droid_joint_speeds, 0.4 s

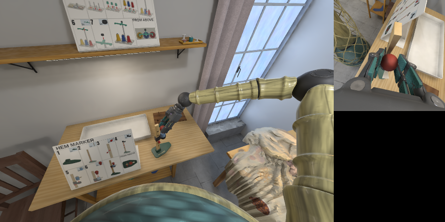R joints 106 32 61 113 -46 -44 113, 586 70 253, -31 53 -79, 87 50 -1, 37. Torso joints 764. Camera 133 7 819, 74 7 -67, 9 -100 0

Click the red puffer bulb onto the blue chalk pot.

[-0.03, 0.00, 0.01, 0.00, -0.03, 0.01, 0.01, 1.00, -0.002]
